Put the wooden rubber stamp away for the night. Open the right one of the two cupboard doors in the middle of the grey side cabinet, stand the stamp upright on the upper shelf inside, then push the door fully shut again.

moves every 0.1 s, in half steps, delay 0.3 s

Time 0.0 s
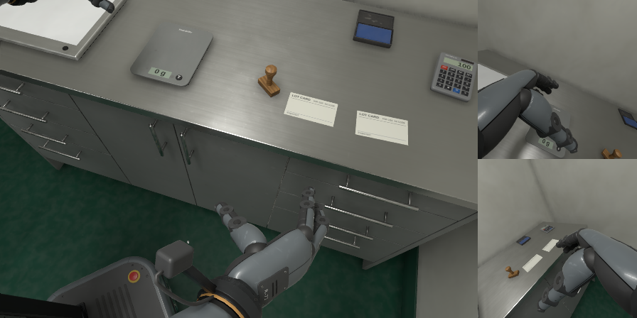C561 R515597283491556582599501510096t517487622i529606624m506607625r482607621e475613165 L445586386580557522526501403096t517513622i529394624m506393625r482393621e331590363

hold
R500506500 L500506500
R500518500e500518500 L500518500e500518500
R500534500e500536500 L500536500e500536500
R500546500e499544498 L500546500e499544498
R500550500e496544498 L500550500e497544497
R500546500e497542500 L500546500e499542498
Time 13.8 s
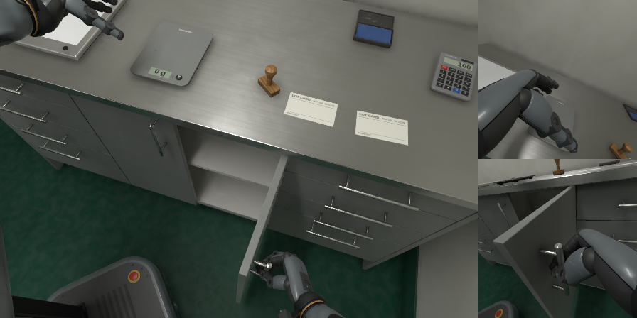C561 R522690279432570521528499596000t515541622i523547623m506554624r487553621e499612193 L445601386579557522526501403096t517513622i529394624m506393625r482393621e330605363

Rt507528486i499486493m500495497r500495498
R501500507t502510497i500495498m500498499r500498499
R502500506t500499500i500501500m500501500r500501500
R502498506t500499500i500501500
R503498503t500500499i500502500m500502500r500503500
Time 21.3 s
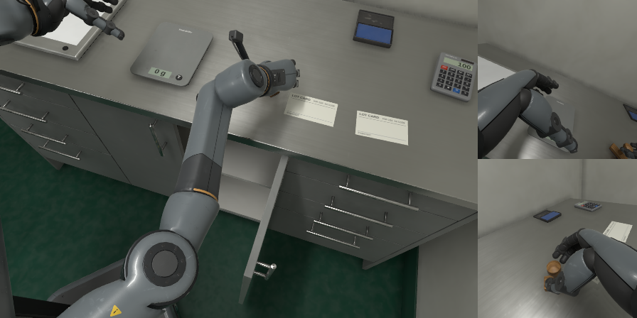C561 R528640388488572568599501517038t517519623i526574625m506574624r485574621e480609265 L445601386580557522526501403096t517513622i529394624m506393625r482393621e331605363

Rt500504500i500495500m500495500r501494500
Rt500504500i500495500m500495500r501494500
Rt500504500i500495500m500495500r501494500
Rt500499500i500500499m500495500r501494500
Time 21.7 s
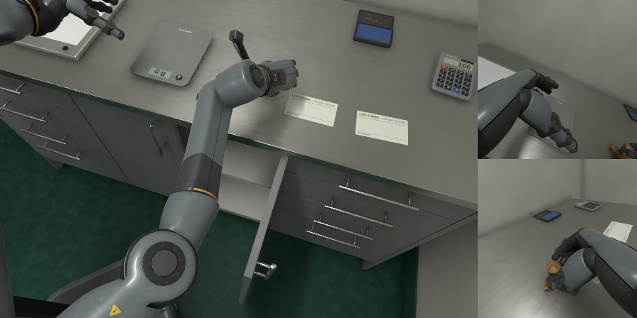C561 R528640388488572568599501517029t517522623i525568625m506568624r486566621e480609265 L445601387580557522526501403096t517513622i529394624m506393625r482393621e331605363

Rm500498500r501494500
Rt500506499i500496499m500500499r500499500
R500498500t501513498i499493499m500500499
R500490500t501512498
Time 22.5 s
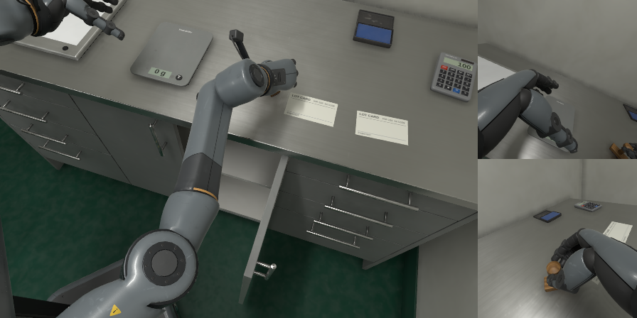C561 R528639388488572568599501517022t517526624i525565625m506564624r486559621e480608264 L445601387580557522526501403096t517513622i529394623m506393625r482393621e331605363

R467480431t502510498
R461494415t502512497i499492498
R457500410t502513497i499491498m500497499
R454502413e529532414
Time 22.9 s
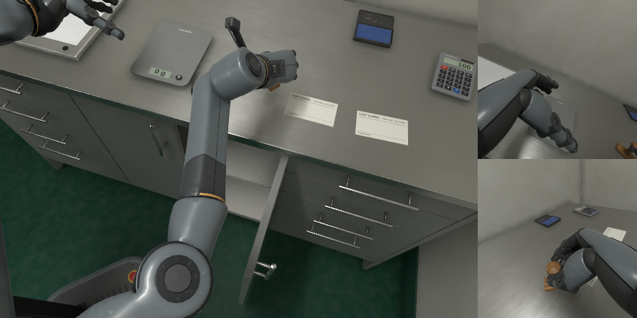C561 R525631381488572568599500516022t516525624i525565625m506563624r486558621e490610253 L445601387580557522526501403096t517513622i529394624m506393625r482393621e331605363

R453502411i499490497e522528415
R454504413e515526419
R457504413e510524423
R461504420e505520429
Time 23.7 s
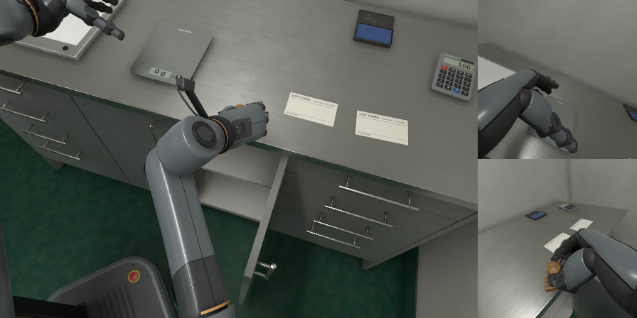C561 R506630344489572569599500516022t516526623i525565625m506563624r486557621e498622219 L445601386580557522526501403096t517513622i529394624m506393625r482393621e331605363

R497500497
hold
hold
hold
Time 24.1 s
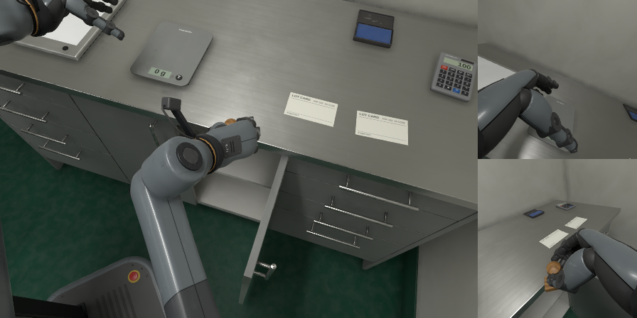C561 R503631339489572569599500516022t516526623i525565625m506563624r487557621e497623216 L445601387580557522526501403096t517513622i529394624m506393625r482393621e331605363

R500502500 L500498500
R500504500e500504500 Le503504503
R500510500e502508499 Le504508505
R500514500e502514499 Le504510505
R500516500e500518500 Le505512506
R500520500e500522500 L500498500e507514508
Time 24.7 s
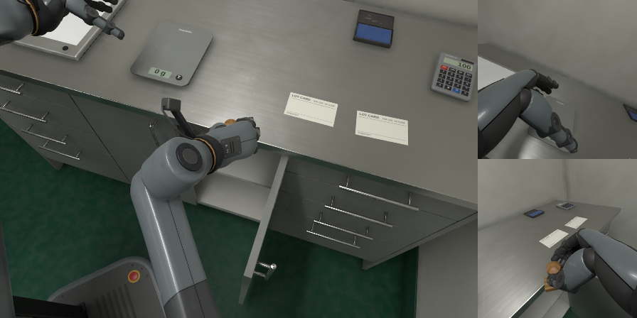C561 R503632339488572568599500516022t516526623i525565625m506563624r487557621e498624216 L445601387579557522526501403096t517513622i529394624m506393625r482393621e331605363

R500524500e500524500 Le508516509
R500526500e500528500 Le511518509
R500530500e500530500 Le512518511
R500534500t503513497e500534500 Le512518511
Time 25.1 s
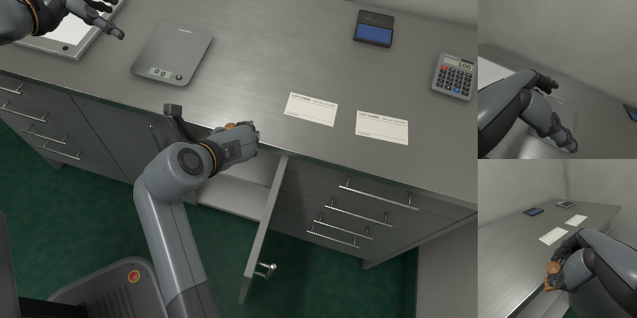C561 R503636339488572568599500516022t516526623i525565625m506563624r486557621e498629216 L445601387579557522526501403096t517513622i529394624m506393625r482393621e332608365

R500536500e500536500 L501498502e513520512
R500538500e500538500 Le513520512
R500540500e500540500 Le513518512
R499542498e500542500 Le515518511
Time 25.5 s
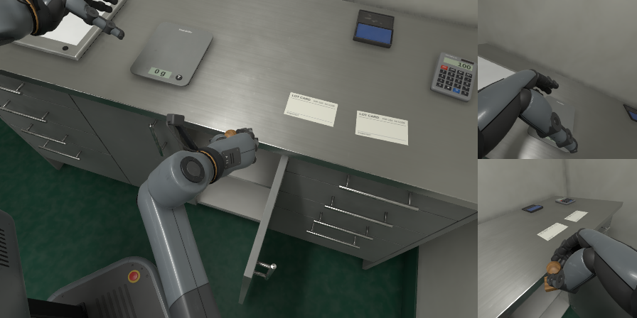C561 R503643339488572568599500516022t517525623i525565625m506563624r486557621e498636216 L445601387579557521526501403096t517513622i529394624m506393625r482393621e335613367

R499542498e499542498 Le513518512
R500544500e499542498 Le513518510
R500544500e499542498 Le514516507
R500546500e499544498 L501498502e513516510
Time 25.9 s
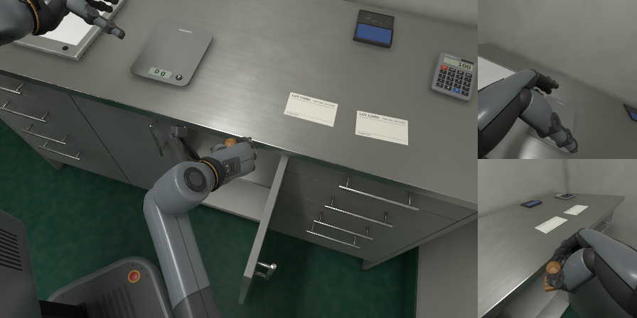C561 R503652339488572568599500516022t517525624i525565625m506563624r486557621e497645216 L445601387579557521526501403096t517513622i529394624m506393625r482393621e338617369

R500542500e499542498 Le515516508
R500538500e500540500 Le511514506
R500536500e502538499 Le512514505
R499540498e502540499 Le512516505
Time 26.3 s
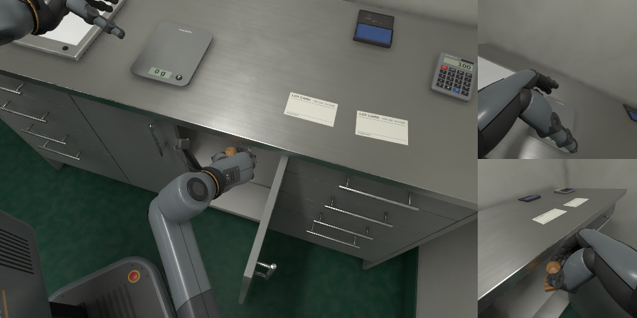C561 R503662339488572568599500516022t517525624i525565625m506563624r486557621e497654216 L445601387579557521525501403096t517513622i529394624m506393625r482393621e340621371

R499542498e502542499 Le514516504
R500540500e500544500 Le514516504
R502536499e500540500 L502500499e513514502
R500534500i499490497m500498500e500538500 L502500499500498500500e511514501
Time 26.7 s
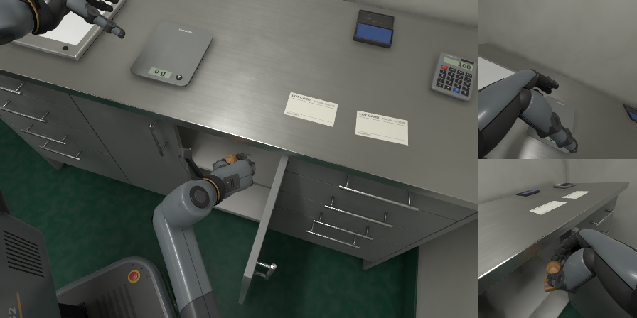C561 R503671339488572568599500517022t517525624i525565625m506563624r487557621e497663215 L445601387579557521525501403096t517513622i529394623m506393625r482393621e343624372

R500532500e503536500 L500500500e511514501
R500530500e503532500 Le510514499
R500526500e500528500 Le507512499
R500522500e500524500 Le506510500
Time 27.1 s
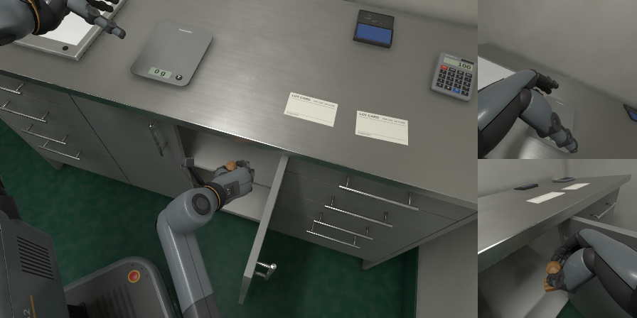C561 R503679339488572568599500517022t517525624i525565625m506563625r486557621e497671216 L445601386579557522526501403096t517513622i529394624m506393625r482393621e346627372

R500520500e500520500 Le504510499
R500516500e500516500
R500512500e500512500
R499508498e500508500 L500502500
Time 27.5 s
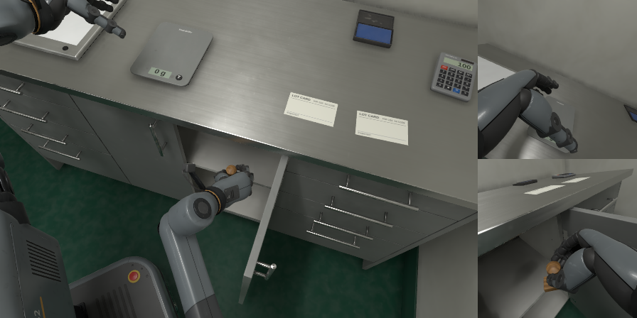C561 R503684339488572568599500517022t517525624i525565625m506563625r487557621e498677216 L445601387579557522526501403096t517513622i529394623m506393625r482393621e347629372

hold
hold
R503510503500498500500
R505524509500496500500
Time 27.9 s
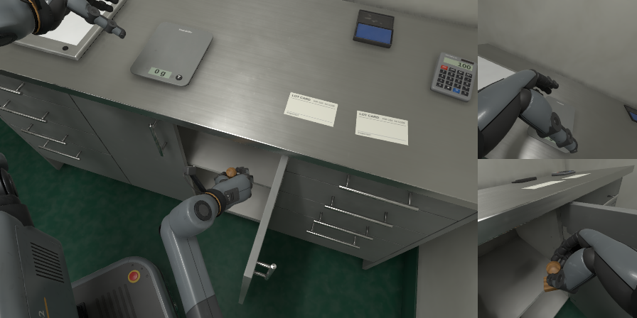C561 R503687339488572568599500516022t517525624i525565625m506563625r487557621e498679216 L445601387579557522526501403096t517513622i529394623m506393625r482393621e348630372

R505544522500494500500
R506558534500494500500
R507564552500496500500
R505564564500496500500e485514550
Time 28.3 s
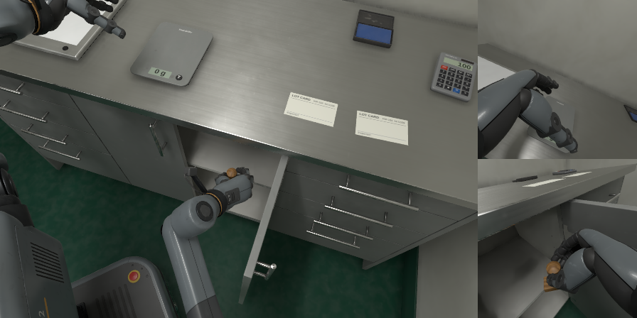C561 R504690340487572568598500518022t517525624i525565625m506563625r486557621e497680217 L445601387579557522526501403096t517513622i529394624m506393625r482393621e348630372

R504558573e483508563
R506554577e478508569
R504550578e472506574
R504548578e467502576
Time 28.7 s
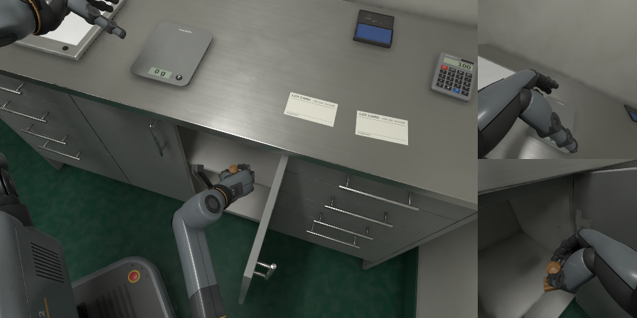C561 R505704352484572567598501522022t517525624i525565625m506563625r487557621e493684227 L445601387579557522526501403096t517513622i529394624m506393625r482393621e348630372

R504548578e462500578
R504550578e456496580
R502552570e452494576
R501554557e450494567
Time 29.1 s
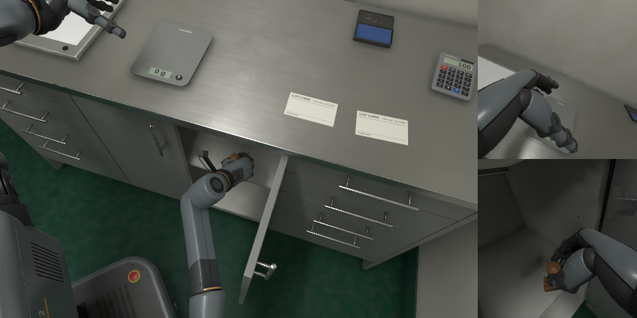C561 R506715369484572567598501522022t517525624i525565625m506563625r487557621e486684243 L445601387579557522526501403096t517513622i529394623m506393625r482393621e348630372

R501554538e456494551
R503550521e466492534
R502538509e477496522
R501526502e486498512
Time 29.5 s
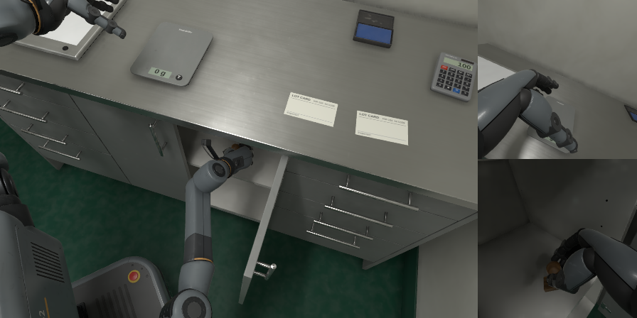C561 R507727383484572567598501522022t517525624i525565625m506563625r486557621e476683258 L445601387579557522526501403096t517513622i529394624m506393625r482393621e348630372

R502514499e495500504
R500504500
hold
hold
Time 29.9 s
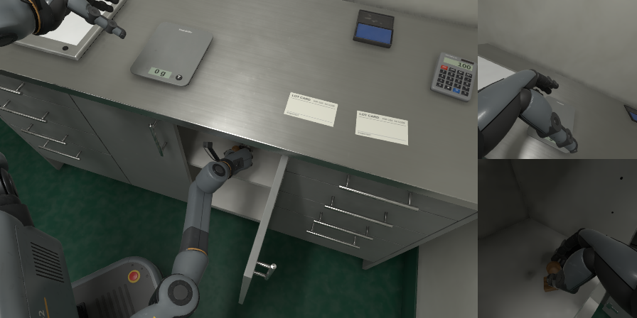C561 R507735385484572568598501522022t517525624i525565625m506563625r487557621e473682261 L445601387579557522526501403096t517513622i529394623m506393625r482393621e348630372

R500500500
R500506500502500499500
R500510500e498496504
R502512499e501494504
R502510499e500494506
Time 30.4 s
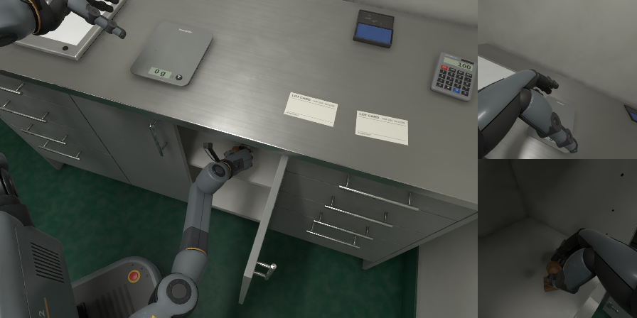C561 R507735385485572568598501522022t517525624i525565625m506563625r487557621e472682261 L445601387579557522526501403096t517513622i529394623m506393625r482393621e348630372

R500512500e497498505
R500498500e500502500
hold
R500500500
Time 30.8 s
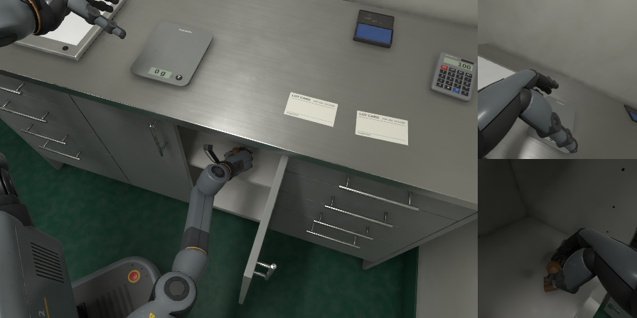C561 R507737385485572568598500522022t518526623i525565625m506563625r487557621e472681262 L445601386579557522526501403096t517513622i529394624m506393625r482393621e348630372

hold
hold
hold
Rt501508499i499492498m500499500
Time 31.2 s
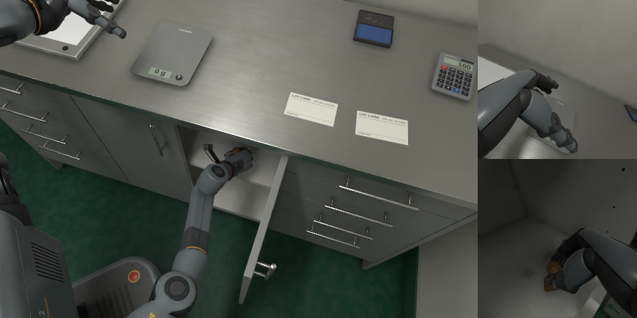C561 R507737385485572568598500522022t518526623i525565625m506563625r486557621e472682262 L445601387579557522526501403096t517513622i529394624m506393625r482393621e348630372

Rt500502500i500498500
Rt500499500i500501500m500501500r500501500
Rt500499500i500502500m500502500r500502500
Rt500498500i500502500m500503500r500503500
Rt500498500i500502500m500503500r500503500
Rt500494500i501506500m500509500r499509500
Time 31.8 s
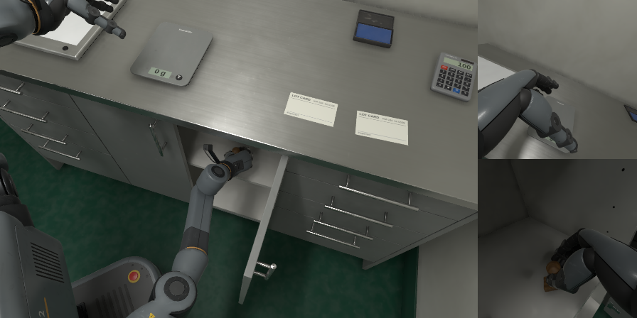C561 R507737385485572568598500522025t517524624i525567625m506564625r486558621e472682262 L445601387579557522526501403096t517513622i529394623m506393625r482393621e348630372

Rt500489500i501511500m500513500r499514500
Rt500491500i501510500m500512500r499512500
Rt500495500r499511500
Rm500503499r499508500
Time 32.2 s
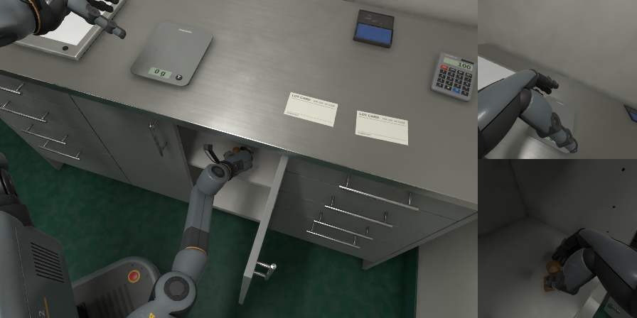C561 R507737385485572568598500522038t517518624i526574625m506573625r486568621e472682262 L445601387579557522526501403096t517513622i529394624m506393625r482393621e348630372

hold
hold
hold
R500496497e513490497
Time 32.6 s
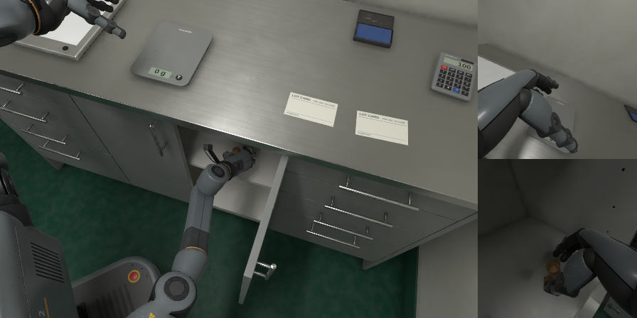C561 R507737385485572568598500522050t517513624i527580625m506580624r485579621e472682262 L445601387579557522526501403096t517513622i529394624m506393625r482393621e348630372

R502486490e529484485
R506476482
R505466469
R502456459500504500500
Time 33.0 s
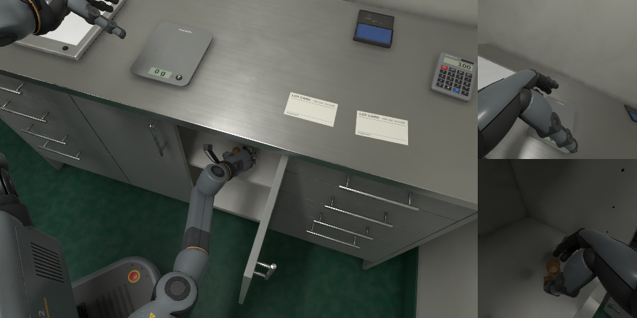C561 R507736385485572568598500522050t517513624i527580625m506580624r484580621e475680261 L445601387579557522526501403096t517513622i529394624m506393625r482393621e348630372

R492446451500508500500
R481438445500514500500
R468432438500522500500
R457430434500528500500
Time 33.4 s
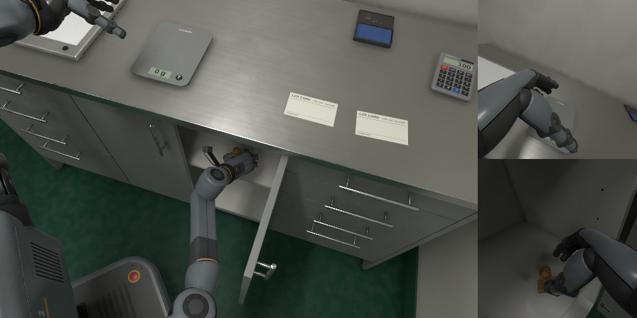C561 R507727376487572568598500518050t517513624i527580625m506580624r484580621e486678250 L445601387579557522526501403096t517513622i529394624m506393625r482393621e348630372

R453430433500530500500e516498470
R453428433500530500500e511496480
R454428431498530501500e506498489
R457430434498528501500e502500496
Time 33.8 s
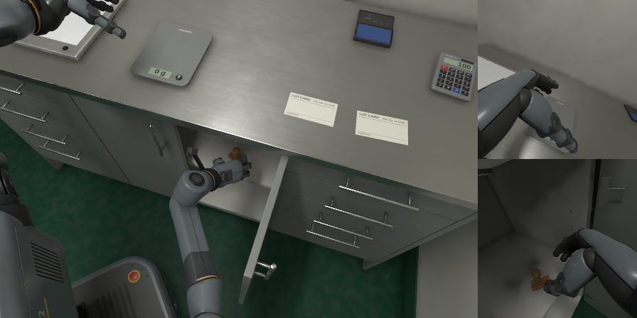C561 R500712362501572570600500499050t517513624i527580625m506580624r484580621e492678240 L445601387579557522526501403096t517513622i529394624m506393625r482393621e348630372

R456436440500526500500e497502505
R464446449500524500500e495502510
R474462464500518500500e495500512
R483476480500510500500
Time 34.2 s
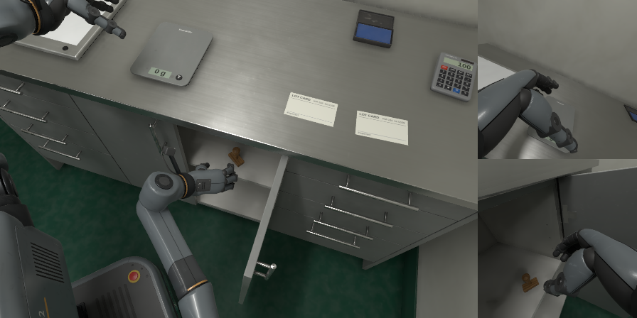C561 R491696347515572568598500479050t517513624i527580625m506580624r484580621e493678239 L445601387579557522526501403096t517513622i529394623m506393625r482393621e348630372

hold
R499498498
hold
hold
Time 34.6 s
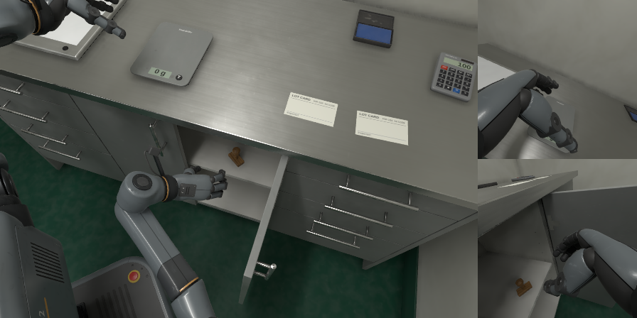C561 R487691342521572567595500470050t517513624i527580625m506580624r484580621e492678240 L445601387579557522526501403096t517513622i529394623m506393625r482393621e348630372

R505490493500498503500t500505500i500496500m500497501r500496500
R511478482501492507500t500511500i499490500m500491501r501490500
R520458465503484510500t500513500i499487499m500488500r501488500
R526440451506478516500t500510499i499493499m500488499r501494499
R533428443506474519500t500504500i500495500m500494500r500494499e528488413
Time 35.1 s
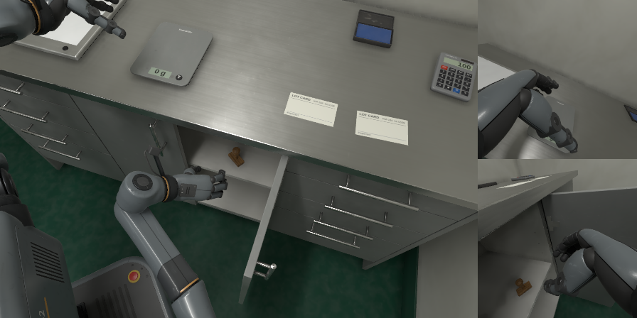C561 R488688340517572567596502473042t517518624i526576625m506577625r485576622e493678238 L445601387579557522526501403096t517513622i529394623m506393625r482393621e348630372

R536420437505470522500t500499500i500499500m500500499e524484408
R537418436505470522500t500503499i500497499m500500499r500497500e515488413
R539418435507470520500t500501500i500499500m500499500e507490420
R546424437507470518500t500502500i500498500m500499501
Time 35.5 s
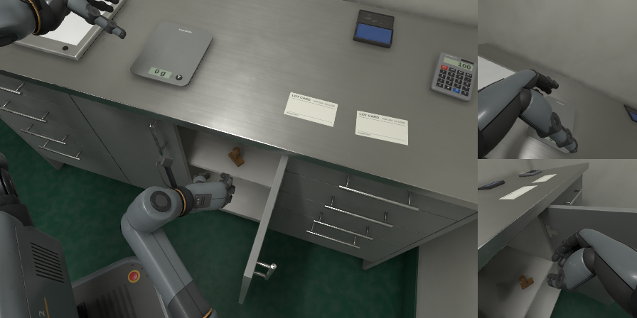C561 R494674329495570571598516492024t517526624i525567625m506567625r486566621e499676220 L445601387579557522526501403096t517513622i529394623m506393625r482393621e348630372

R556434439506468513500t500506499i500496500m500499500
R574450442502470506500t500501500i500500501m500499500
R588470446499472496500i500501500
R594484453499474490500i500502500
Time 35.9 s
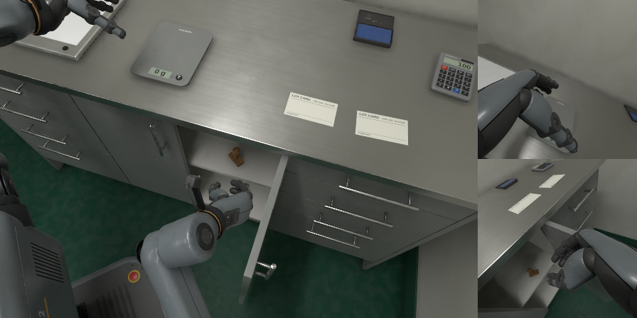C561 R503657315469564570595528516020t517529623i525564624m506566625r486566621e499674204 L445601387579557522526501403096t517513622i529394623m506393625r482393621e348630372

R597490456500474487500
R600494456500474484500
R594500459498474483500
R573524474498472483500
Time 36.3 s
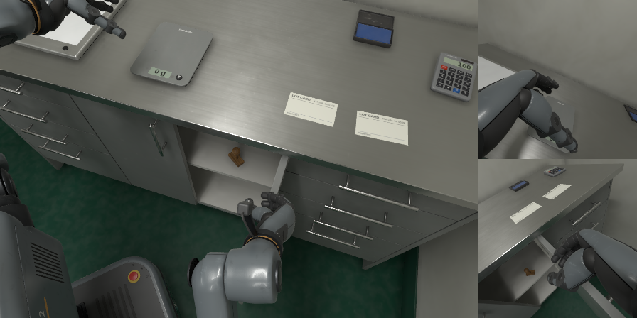C561 R523652304459566563591523534020t517529623i525565625m506565624r486566621e499671195 L445601387579557522526501403096t517513622i529394624m506393625r482393621e348630372

R547552491498470483500
R524574506497470481500
R509584516497470481500
R500586521498472483500
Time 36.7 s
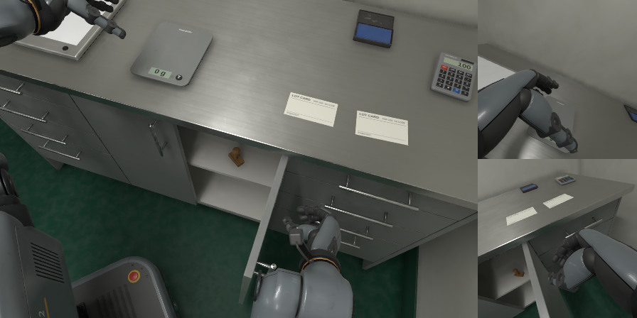C561 R539657298456572553584512553020t517529623i525565625m506565624r486566621e499671195 L445601387579557522526501403096t517513622i529394623m506393625r482393621e348630372

R496584520500474484500
R484574519500478487500
R472556519499484490500
R458536518499494496500
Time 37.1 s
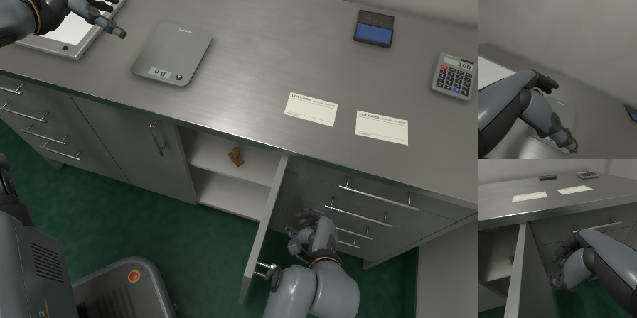C561 R540676301455578543572503570020t517529623i525565625m506565624r486566621e497677197 L445601387579557522526501403096t517513622i529394623m506393625r482393621e348630372

R448520519500506500500
R439510521503516503500
R433504523505524503500
R427502531505530503500t501498501
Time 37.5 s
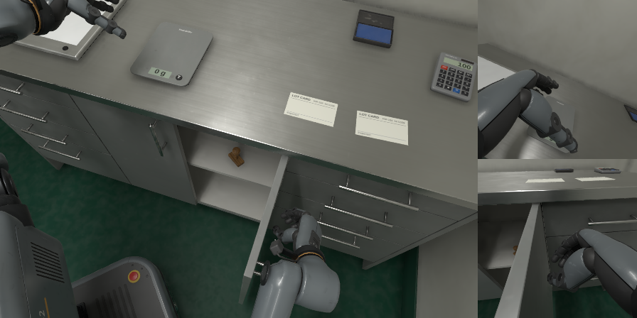C561 R532685305456580540568500573020t517529623i525565625m506565624r486566621e494682196 L445601387579557522526501403096t517513622i529394624m506393625r482393621e348630372

R428500536507532505500t501498501
R435500540507532505500
R440502547507532505500t500499500
R442502552508532503500
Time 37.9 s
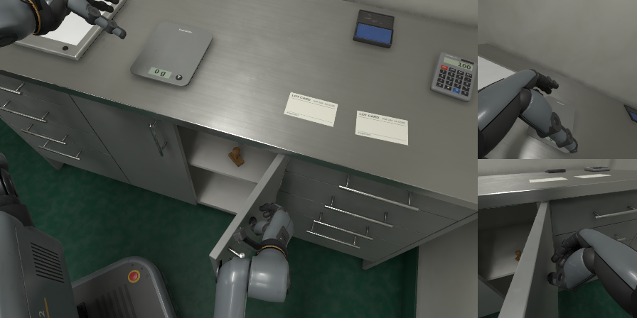C561 R517685312463577552582500558020t517528624i525565625m506565624r486566621e489689195 L445601387579557522526501403096t517513622i529394624m506393625r482393621e348630372

R448500556508532503500
R453500562507534502500
R460500566508534501500
R464500568508532501500
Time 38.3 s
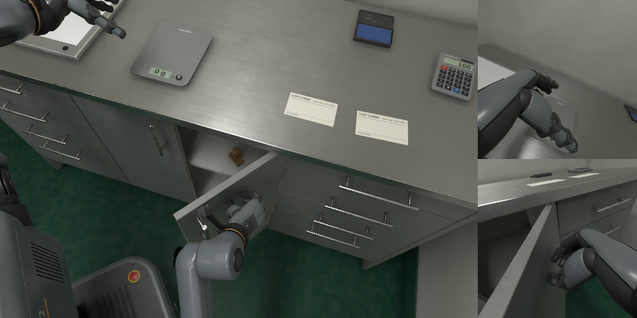C561 R505685323475573563593500537021t517528624i525565625m506565624r486566621e485697205 L445601387579557522526501403096t517513622i529394624m506393625r482393621e348630372

R469502569508532501500
R478500566508530501500e483498578
R484500561507528499500e488490571
R490500553507524499500e497480558
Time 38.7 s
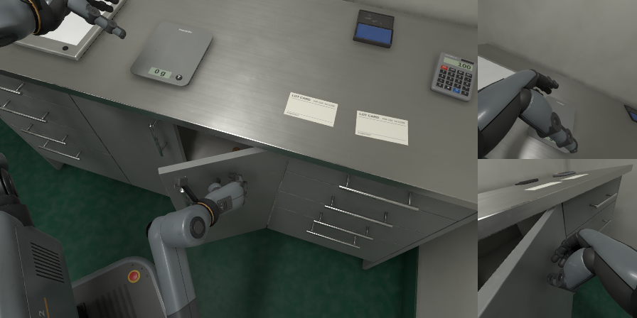C561 R498685338491569572599500513021t517528624i525565625m506565624r486566621e480700223 L445601387579557522526501403096t517513622i529394624m506393625r482393621e348630372

R492500546506520500500e509472547
R497500537504516499500e516466537
R500500531504514499500e518466530
R502500527504514499500e516466528
